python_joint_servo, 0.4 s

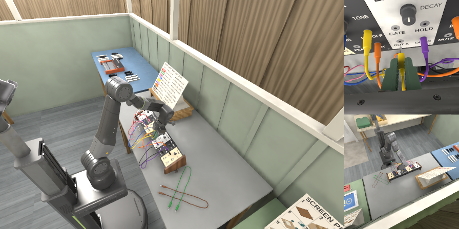R joints -17 37 87 11 77 -163, 450 98 111, -40 7 -91, -8 -100 -4, 9. Torso joints 461. Base. Camera 164 -660 1012, 37 66 -65, 88 -47 2
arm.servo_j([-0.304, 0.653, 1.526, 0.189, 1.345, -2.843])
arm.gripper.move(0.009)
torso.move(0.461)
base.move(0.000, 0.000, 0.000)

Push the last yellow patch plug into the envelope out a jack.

arm.servo_j([-0.304, 0.659, 1.524, 0.189, 1.340, -2.843])
arm.gripper.move(0.000)
